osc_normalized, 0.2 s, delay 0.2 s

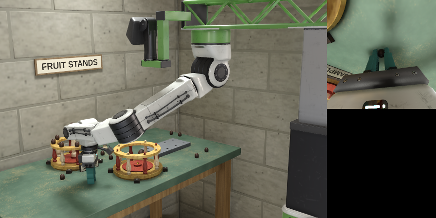R 749 254 16, 0 0 -100, -69 72 0, 19. Base. Camera -462 1088 625, 67 -71 -21, -73 -69 -1

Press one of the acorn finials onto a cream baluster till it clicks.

[-0.045, -0.066, 0.219, 0.000, 0.000, 0.000, 1.00, 0.000, 0.000, 0.000]
